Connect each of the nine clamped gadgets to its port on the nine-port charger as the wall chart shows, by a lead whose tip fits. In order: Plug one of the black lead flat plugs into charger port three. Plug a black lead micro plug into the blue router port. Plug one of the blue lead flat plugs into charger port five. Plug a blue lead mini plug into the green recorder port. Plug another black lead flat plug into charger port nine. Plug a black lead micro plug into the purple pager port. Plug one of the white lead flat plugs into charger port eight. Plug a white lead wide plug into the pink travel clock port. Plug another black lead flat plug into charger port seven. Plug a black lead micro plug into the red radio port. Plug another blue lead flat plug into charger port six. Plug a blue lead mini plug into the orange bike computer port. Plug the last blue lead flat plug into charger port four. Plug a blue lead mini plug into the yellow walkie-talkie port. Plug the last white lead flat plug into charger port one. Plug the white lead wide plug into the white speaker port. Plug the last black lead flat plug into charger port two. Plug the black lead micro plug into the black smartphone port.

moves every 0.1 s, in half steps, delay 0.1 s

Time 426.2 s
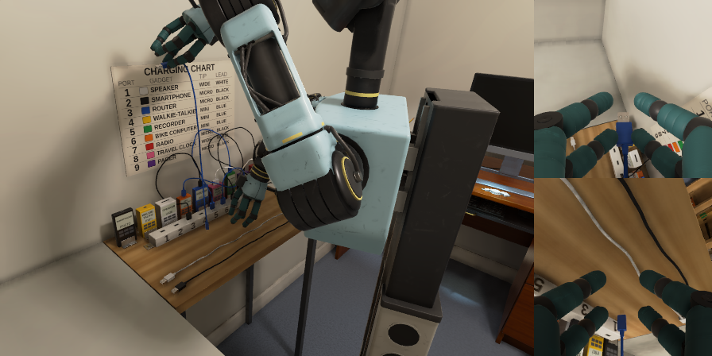C524 R486629452460591491524500403028t519478631i519522631m481522631r481478631e542566524 L447520437427562473452480585017t519517631i519484631m481488630r481516631e492498376

hold
hold
hold
hold
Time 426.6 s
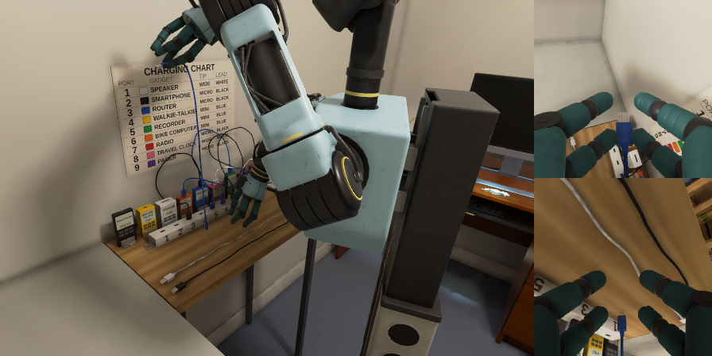C524 R486629452460591491524500403028t519478631i519522631m481522631r481478631e542566524 L447520437427562473452480585017t519517631i519484631m481488630r481516631e492498376

hold
hold
hold
hold
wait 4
